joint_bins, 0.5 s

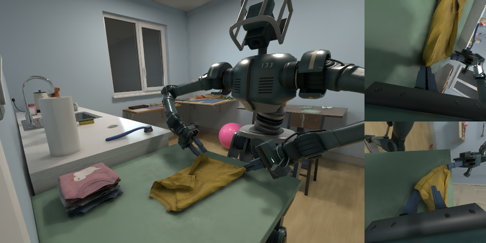R joints 65 63 -97 116 122 -32 17, 352 -104 871, -1 81 -58, -2 58 81, 32. L joints 67 65 -103 120 -60 27 20, 334 102 868, 1 -81 -58, 0 -58 81, 2. Torso joints 402. Base. Camera 897 369 1182, -66 -71 -23, -72 69 -5

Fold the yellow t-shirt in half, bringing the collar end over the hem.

125 136 127 137 124 131 128 75 128 128 128 128 128 128 128 6 128 128 128 128
